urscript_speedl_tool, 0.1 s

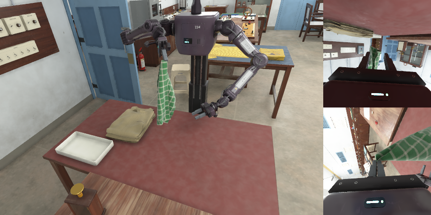R -2 366 1034, 15 47 -87, -7 88 46, 2. L 174 779 1058, -93 26 -28, 29 0 -96, 40. Base. Camera 932, -4 55 83, 100 7 0

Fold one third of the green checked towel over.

speedl(in_tool([0.000, -0.004, 0.000, 0.07, 0.11, 0.01]), a=5) # right
rq_move(255) # right
speedl(in_tool([0.010, -0.007, 0.011, 0.00, 0.00, 0.00]), a=5) # left
rq_move(162) # left
set_base([0.000, 0.000, 0.00])
